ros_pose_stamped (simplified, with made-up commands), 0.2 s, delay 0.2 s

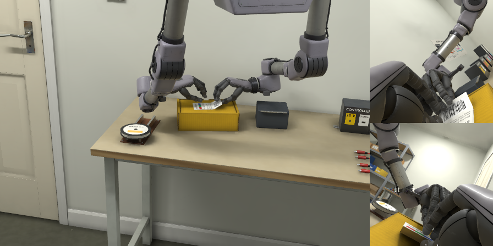R 338 -27 99, 1 72 -69, 20 67 71, 6, tips 15 35 123, 21 56 124, 5 57 125, -12 55 121, -30 55 109. L 355 40 111, -3 -74 -67, 2 67 -74, 7, tips 15 -36 125, 21 -58 125, 5 -57 125, -12 -58 122, -31 -59 110. Base. Camera -1340 654 777, 87 -28 -40, -30 -95 3
right_pose: {position: {x: 0.3380, y: -0.0272, z: 0.0989}, orientation: {x: -0.093, y: -0.914, z: -0.393, w: 0.036}}
right_gripper: {position: 0.0064}
right_thumb: {thumb_x: 0.0149, thumb_y: 0.0349, thumb_z: 0.1233}
right_index: {index_x: 0.0212, index_y: 0.0559, index_z: 0.1240}
right_middle: {middle_x: 0.0050, middle_y: 0.0567, middle_z: 0.1248}
right_ring: {ring_x: -0.0115, ring_y: 0.0553, ring_z: 0.1214}
right_little: {little_x: -0.0296, little_y: 0.0546, little_z: 0.1095}
left_pose: {position: {x: 0.3549, y: 0.0403, z: 0.1112}, orientation: {x: -0.016, y: -0.913, z: 0.408, w: 0.007}}
left_gripper: {position: 0.0067}
left_thumb: {thumb_x: 0.0152, thumb_y: -0.0359, thumb_z: 0.1247}
left_index: {index_x: 0.0214, index_y: -0.0578, index_z: 0.1252}
left_middle: {middle_x: 0.0050, middle_y: -0.0574, middle_z: 0.1252}
left_ring: {ring_x: -0.0118, ring_y: -0.0583, ring_z: 0.1216}
left_little: {little_x: -0.0305, little_y: -0.0588, little_z: 0.1097}
base: {forward: 0.0000, left: 0.0000, turn_left: 0.000}

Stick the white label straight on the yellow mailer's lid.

right_pose: {position: {x: 0.3379, y: -0.0270, z: 0.0988}, orientation: {x: -0.094, y: -0.914, z: -0.393, w: 0.036}}
right_gripper: {position: 0.0056}
right_thumb: {thumb_x: 0.0153, thumb_y: 0.0354, thumb_z: 0.1233}
right_index: {index_x: 0.0212, index_y: 0.0560, index_z: 0.1239}
right_middle: {middle_x: 0.0050, middle_y: 0.0561, middle_z: 0.1248}
right_ring: {ring_x: -0.0112, ring_y: 0.0551, ring_z: 0.1214}
right_little: {little_x: -0.0294, little_y: 0.0537, little_z: 0.1095}
left_pose: {position: {x: 0.3499, y: 0.0224, z: 0.0907}, orientation: {x: -0.016, y: -0.913, z: 0.408, w: 0.007}}
left_gripper: {position: 0.0069}
left_thumb: {thumb_x: 0.0150, thumb_y: -0.0358, thumb_z: 0.1247}
left_index: {index_x: 0.0210, index_y: -0.0576, index_z: 0.1256}
left_middle: {middle_x: 0.0050, middle_y: -0.0578, middle_z: 0.1257}
left_ring: {ring_x: -0.0120, ring_y: -0.0582, ring_z: 0.1217}
left_little: {little_x: -0.0308, little_y: -0.0595, little_z: 0.1097}
base: {forward: 0.0001, left: 0.0000, turn_left: 0.000}
